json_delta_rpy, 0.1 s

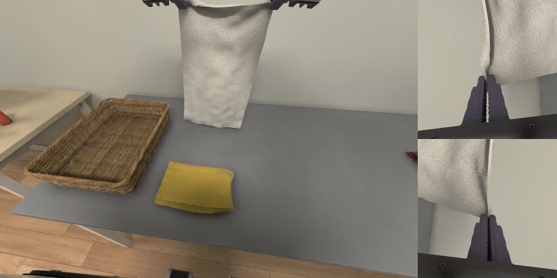R 677 -110 1238, 87 14 -47, 47 0 88, 2. L 677 132 1238, 87 -14 -47, -47 0 -88, 5. Base. Head 6 46. Camera 150 8 1267, 69 7 -72, 10 -100 0

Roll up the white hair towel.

{"right": {"position": {"x": -0.3, "y": -0.2, "z": 9.0}, "grip": 0.00}, "left": {"position": {"x": 0.1, "y": 0.0, "z": 8.4}, "grip": 0.05}}
